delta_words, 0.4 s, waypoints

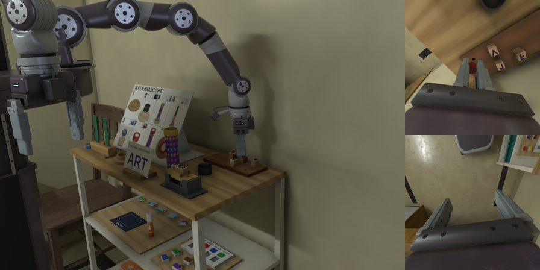R -286 169 623, 0 100 0, 58 0 82, 94. L 113 376 1126, 1 100 0, 6 0 100, 18. Base. Camera 459, -1 27 96, 100 5 0

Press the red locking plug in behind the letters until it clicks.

R right 0 tipaway 0 L left 37 up 21 near 29 ccw 29 close 18 B500500500
